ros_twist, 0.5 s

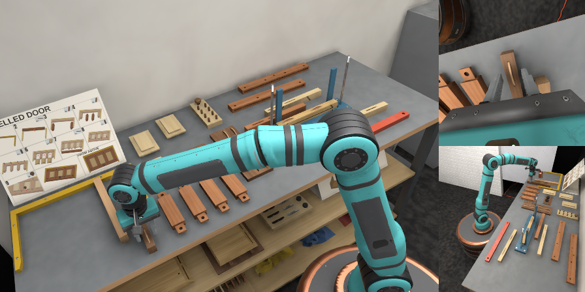R 366 676 44, 0 0 -100, -12 99 0, 40. Base. Camera -309 616 915, 72 -22 -66, -35 -93 -8

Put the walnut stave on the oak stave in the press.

twist: {linear: {x: 0.027, y: 0.004, z: 0.026}, angular: {x: 0.00, y: 0.00, z: 0.00}}
gripper: {position: 0.040}
cmd_vel: {linear: {x: 0.000, y: 0.000}, angular: {z: 0.000}}
